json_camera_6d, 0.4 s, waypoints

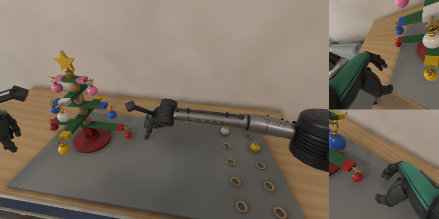R -70 87 617, -33 75 58, 1 -61 79, 48, tips 15 15 124, 24 78 125, 6 79 126, -10 40 62, -22 39 56. L -434 89 439, -3 81 59, 60 49 -64, 48, tips 15 -15 124, 24 -78 125, 6 -78 125, -10 -40 66, -21 -39 60. Base. Head -9 28. Camera 526, 2 -81 -59
{"right": {"position": [-0.070, 0.087, 0.617], "rotation": [-0.945, -0.264, -0.193, 0.008, -0.608, 0.794], "gripper": 0.048, "thumb": [0.015, 0.015, 0.124], "index": [0.024, 0.078, 0.125], "middle": [0.006, 0.079, 0.126], "ring": [-0.010, 0.040, 0.062], "little": [-0.022, 0.039, 0.056]}, "left": {"position": [-0.434, 0.089, 0.439], "rotation": [0.803, -0.334, 0.495, 0.596, 0.486, -0.640], "gripper": 0.048, "thumb": [0.015, -0.015, 0.124], "index": [0.024, -0.078, 0.125], "middle": [0.006, -0.078, 0.125], "ring": [-0.010, -0.040, 0.066], "little": [-0.021, -0.039, 0.060]}, "base": [0.000, 0.000, 0.000], "head": [-0.150, 0.481]}

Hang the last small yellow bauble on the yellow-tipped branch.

{"right": {"position": [0.078, 0.094, 0.612], "rotation": [-0.908, -0.126, -0.400, -0.237, -0.633, 0.737], "gripper": 0.048, "thumb": [0.015, 0.015, 0.124], "index": [0.024, 0.078, 0.125], "middle": [0.006, 0.079, 0.125], "ring": [-0.010, 0.040, 0.066], "little": [-0.022, 0.039, 0.059]}, "left": {"position": [-0.433, 0.089, 0.439], "rotation": [0.802, -0.333, 0.495, 0.596, 0.486, -0.639], "gripper": 0.048, "thumb": [0.015, -0.015, 0.124], "index": [0.024, -0.078, 0.125], "middle": [0.006, -0.078, 0.125], "ring": [-0.010, -0.040, 0.066], "little": [-0.021, -0.039, 0.059]}, "base": [0.000, 0.000, 0.000], "head": [-0.149, 0.481]}
